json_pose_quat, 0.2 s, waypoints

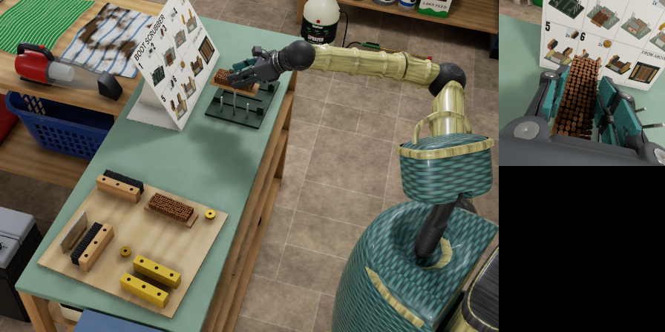R 831 -281 182, 75 29 -59, 36 -93 0, 45. Camera -99 867 1417, 40 -53 -75, -76 -64 5
{"arm": {"position": [0.831, -0.281, 0.182], "rotation": [0.083, -0.876, -0.164, -0.445], "gripper": 0.045}}

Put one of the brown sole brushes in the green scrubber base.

{"arm": {"position": [0.846, -0.334, 0.183], "rotation": [0.081, -0.876, -0.163, -0.446], "gripper": 0.035}}
